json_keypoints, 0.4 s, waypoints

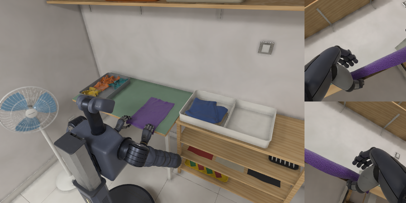R 500 28 764, 91 24 -34, 35 0 94, 45, tips 15 17 124, 21 77 126, 4 77 125, -12 78 122, -28 80 109. L 499 218 763, 91 -24 -34, -35 0 -94, 46, tips 15 -16 124, 21 -77 126, 4 -77 125, -13 -78 122, -27 -80 109. Base. Camera -373 -684 1880, 64 47 -60, 53 -84 -9
{"right": {"points": [390.8, -0.5, 804.3, 488.6, 28.2, 733.1, 511.3, 28.3, 794.0], "thumb": [15.0, 17.0, 124.3], "index": [21.1, 76.6, 125.7], "middle": [4.3, 77.2, 125.1], "ring": [-12.3, 77.6, 121.6], "little": [-27.8, 80.0, 109.4]}, "left": {"points": [389.3, 246.1, 803.4, 487.1, 217.4, 732.1, 510.1, 217.6, 793.9], "thumb": [14.9, -16.0, 124.4], "index": [21.2, -77.1, 125.6], "middle": [4.0, -76.7, 125.5], "ring": [-12.5, -78.4, 122.0], "little": [-27.4, -79.8, 109.2]}, "base": [0.0, 0.0, 0.000]}

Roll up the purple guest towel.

{"right": {"points": [383.4, -1.7, 803.2, 483.8, 28.0, 739.0, 501.6, 28.1, 788.1], "thumb": [15.0, 22.5, 124.3], "index": [21.1, 67.9, 125.7], "middle": [4.4, 70.9, 125.0], "ring": [-12.3, 69.9, 121.6], "little": [-27.9, 73.0, 109.4]}, "left": {"points": [382.4, 246.4, 803.2, 483.1, 218.0, 738.9, 500.9, 218.0, 788.2], "thumb": [14.9, -22.4, 124.4], "index": [21.2, -68.4, 125.6], "middle": [4.0, -69.2, 125.5], "ring": [-12.5, -69.5, 122.0], "little": [-27.5, -72.1, 109.2]}, "base": [-0.1, 0.0, 0.000]}
